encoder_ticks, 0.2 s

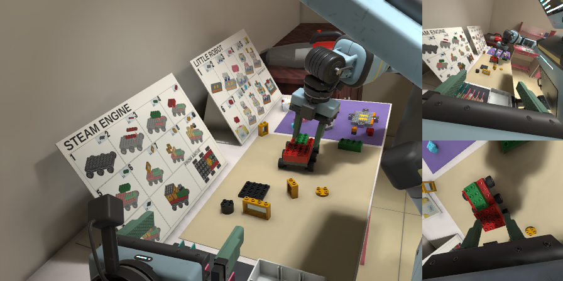R joints 113 63 -73 126 -100 95 -22, 464 -287 89, 20 -3 -98, -97 11 -20, 48. L joints 41 66 21 116 139 -75 132, 415 306 266, 18 -96 -23, -98 -19 0, 110. Torso joints 297. Base. Camera 182 586 577, 49 -73 -47, -85 -51 -10
3336,2767,1220,3485,907,3127,1795,48,2516,2794,2282,3365,3624,1195,3549,110,297,0,0,2048

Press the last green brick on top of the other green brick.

3303,2862,1240,3564,858,3094,1989,48,2517,2795,2281,3364,3624,1196,3549,110,297,0,0,2048
